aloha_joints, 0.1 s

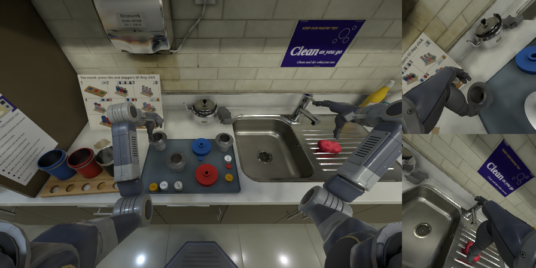R joints 42 47 3 84 30 -92 -34, 540 -484 223, 21 0 -98, 98 1 21, 96, tips -12 -11 117, 26 138 102, 4 140 113, -16 134 108, -36 121 88. L joints -2 35 10 89 5 -88 -16, 583 210 128, 0 0 -100, -99 17 0, 70, tips 15 -5 125, 24 -90 126, 6 -90 126, -10 -40 67, -21 -39 59. Torso joints 693. Base. Head 0 49. Camera 112 -1 651, 66 0 -75, 0 -100 0
[-0.034, 0.604, 0.171, 1.556, 0.087, -1.533, -0.284, 0.73, 0.015, -0.005, 0.125, 0.024, -0.090, 0.126, 0.006, -0.090, 0.126, -0.010, -0.040, 0.067, -0.021, -0.039, 0.059, 0.725, 0.816, 0.059, 1.465, 0.526, -1.603, -0.587, 1.00, -0.012, -0.011, 0.117, 0.026, 0.138, 0.102, 0.004, 0.140, 0.113, -0.016, 0.134, 0.108, -0.036, 0.121, 0.088, 0.693, 0.000, 0.000, 0.000, 0.000, 0.851]

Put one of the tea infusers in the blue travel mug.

[-0.034, 0.604, 0.171, 1.558, 0.087, -1.533, -0.283, 0.67, 0.015, -0.005, 0.124, 0.023, -0.088, 0.126, 0.006, -0.088, 0.126, -0.010, -0.040, 0.066, -0.021, -0.039, 0.059, 0.725, 0.816, 0.059, 1.465, 0.526, -1.603, -0.587, 1.00, -0.012, -0.011, 0.117, 0.025, 0.139, 0.102, 0.004, 0.139, 0.114, -0.015, 0.133, 0.108, -0.036, 0.121, 0.088, 0.693, 0.000, 0.000, 0.000, 0.000, 0.850]
